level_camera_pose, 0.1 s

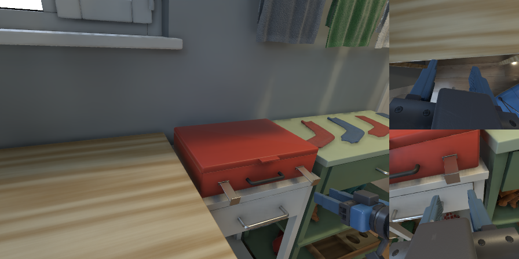R 375 385 466, -33 31 89, 94 0 34, 45. L -125 223 -69, -33 81 49, 95 29 15, 55. Base. Camera 1103, 2 41 91, 100 -5 0
R594596367467531589594500534045 L469556233467581549595529515055 B500500500

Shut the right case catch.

R593597367467531589594500534045
